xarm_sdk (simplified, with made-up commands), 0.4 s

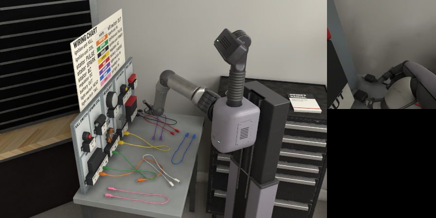R 196 -737 46, 54 -61 -58, -75 -66 0, 21, tips 12 16 105, 13 63 105, 6 37 62, -9 34 55. Base. Camera 836 1043 1122, -35 -80 -49, -91 40 -1
arm.set_servo_cartesian([196.0, -737.0, 46.1, -179.7, -54.8, -49.0])
arm.set_gripper_position(226)
arm.move_thumb(12.5, 16.0, 104.6)
arm.move_index(12.7, 63.1, 105.4)
arm.move_middle(5.7, 37.0, 61.9)
arm.move_ring(-8.8, 34.2, 55.3)
base.move(0.0, 0.0, 0.0)

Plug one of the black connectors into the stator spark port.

arm.set_servo_cartesian([218.5, -764.0, 15.3, -180.3, -55.1, -48.0])
arm.set_gripper_position(225)
arm.move_thumb(12.3, 15.7, 104.7)
arm.move_index(12.5, 63.1, 105.0)
arm.move_middle(5.7, 36.7, 61.5)
arm.move_ring(-8.8, 34.2, 55.4)
